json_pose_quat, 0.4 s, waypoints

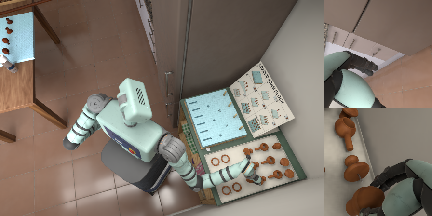R 207 -690 907, 0 0 -100, 0 -100 0, 30, tips 13 17 104, 20 60 105, 5 59 105. L 82 383 693, 17 29 -94, -98 8 -16, 81, tips 13 10 103, 18 -89 104, 3 -90 105. Base. Camera -178 -358 2216, 33 26 -91, 57 -82 -3
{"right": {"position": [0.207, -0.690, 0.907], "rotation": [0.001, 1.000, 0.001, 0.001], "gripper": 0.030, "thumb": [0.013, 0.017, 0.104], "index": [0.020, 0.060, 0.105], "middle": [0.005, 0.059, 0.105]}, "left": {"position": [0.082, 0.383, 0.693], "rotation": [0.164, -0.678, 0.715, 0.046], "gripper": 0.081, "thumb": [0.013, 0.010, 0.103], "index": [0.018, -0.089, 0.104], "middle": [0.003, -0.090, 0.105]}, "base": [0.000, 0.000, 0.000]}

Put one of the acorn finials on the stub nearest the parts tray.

{"right": {"position": [0.229, -0.674, 0.975], "rotation": [0.000, 0.997, 0.080, 0.004], "gripper": 0.016, "thumb": [0.015, 0.035, 0.100], "index": [0.019, 0.051, 0.103], "middle": [0.005, 0.052, 0.102]}}
